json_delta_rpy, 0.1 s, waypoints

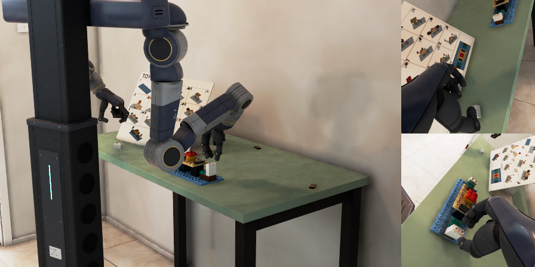R 341 -196 852, 0 -1 -100, 35 94 -1, 25, tips 15 27 124, 24 67 126, 7 66 125, -10 41 62, -22 40 55. L 456 325 871, 0 -1 -100, -44 90 0, 26, tips 16 -18 106, 17 -76 108, 6 -43 74, -10 -40 66, -22 -39 59. Base. Camera -1294 -1235 1413, 81 54 -24, 55 -83 -1

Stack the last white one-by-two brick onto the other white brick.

{"right": {"position": {"x": 16.5, "y": -25.0, "z": 30.0}, "rotation": {"roll": 0.2, "pitch": 0.2, "yaw": -11.1}, "thumb": {"thumb_x": 0.1, "thumb_y": -0.3, "thumb_z": 0.0}, "index": {"index_x": 0.0, "index_y": 0.9, "index_z": 0.0}, "middle": {"middle_x": 0.2, "middle_y": -0.2, "middle_z": 0.0}, "ring": {"ring_x": 0.0, "ring_y": 0.0, "ring_z": 2.0}, "little": {"little_x": 1.3, "little_y": -1.1, "little_z": 4.0}}, "left": {"position": {"x": 30.5, "y": 8.2, "z": -40.0}, "rotation": {"roll": 0.3, "pitch": -0.1, "yaw": -12.0}, "grip": 0.26, "thumb": {"thumb_x": -0.1, "thumb_y": -0.9, "thumb_z": 0.0}, "index": {"index_x": 0.0, "index_y": 0.9, "index_z": -0.1}, "middle": {"middle_x": 0.0, "middle_y": 0.0, "middle_z": 0.1}, "ring": {"ring_x": 0.0, "ring_y": 0.0, "ring_z": 0.1}, "little": {"little_x": 0.0, "little_y": -0.1, "little_z": 0.5}}, "base": {"forward": -0.1, "left": 0.1, "turn_left": 0.0}}
